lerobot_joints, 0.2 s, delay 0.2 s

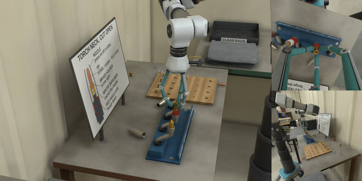R joints 66 36 -87 127 67 -93 45, 424 -49 170, 1 0 -100, 70 71 1, 20, tips 0 -16 199, 14 8 199, -14 8 199. Torso joints 503. Base. Camera 831 1052 869, -20 -86 -48, -97 24 -2
{"j1.pos": 66.0, "j2.pos": 35.7, "j3.pos": -87.3, "j4.pos": 126.9, "j5.pos": 66.8, "j6.pos": -92.8, "j7.pos": 44.6, "grip.pos": 11, "thumb_x.pos": 0.0, "thumb_y.pos": -16.3, "thumb_z.pos": 199.3, "index_x.pos": 13.9, "index_y.pos": 7.9, "index_z.pos": 199.2, "middle_x.pos": -14.3, "middle_y.pos": 8.3, "middle_z.pos": 199.5, "t1.pos": 502.8, "forward.pos": 0.0, "left.pos": 0.0, "turn_left.pos": 0.0}

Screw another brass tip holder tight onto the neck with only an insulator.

{"j1.pos": 72.1, "j2.pos": 35.9, "j3.pos": -93.8, "j4.pos": 126.6, "j5.pos": 69.7, "j6.pos": -87.8, "j7.pos": -19.5, "grip.pos": 11, "thumb_x.pos": 0.0, "thumb_y.pos": -16.1, "thumb_z.pos": 199.2, "index_x.pos": 13.6, "index_y.pos": 7.9, "index_z.pos": 199.1, "middle_x.pos": -14.8, "middle_y.pos": 8.3, "middle_z.pos": 199.4, "t1.pos": 504.2, "forward.pos": 0.1, "left.pos": 0.1, "turn_left.pos": 0.0}
